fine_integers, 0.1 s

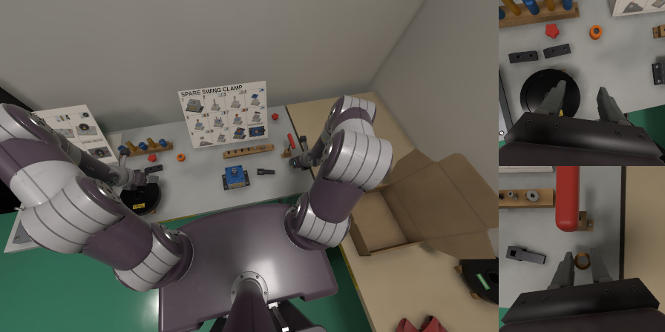R 396 -324 64, 42 7 -90, 18 -98 1, 31. L 396 337 165, 36 -14 -92, -35 -94 0, 60. Base. Camera 4 -13 881, 45 -9 -89, -20 -98 0
39555,-32432,6418,-30216,-2843,-6820,3111,39641,33739,16534,29645,-5368,5864,6000,0,0,0

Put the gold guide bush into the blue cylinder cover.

39555,-32508,6465,-30197,-2832,-6797,2113,39669,33715,16532,29631,-5362,5859,6000,3,-22,0
